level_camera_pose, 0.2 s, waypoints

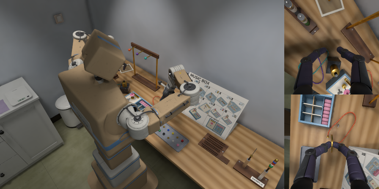R 114 913 911, -24 95 22, 65 -1 76, 0, tips 0 -7 146, 0 8 146. L -212 917 1294, 15 95 29, 98 -17 6, 28, tips 0 23 146, 0 -22 147. Base. Camera 1069, -3 69 73, 100 4 0
R529728478476595522565499576000t500500500i500500500 L447729574515595529598483506028t500500500i500500500 B500500500

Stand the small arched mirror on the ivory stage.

R529728478475594522565499576000t500515493i500478488 L447729574515595529598483506029t500501499i500499500 B490547473
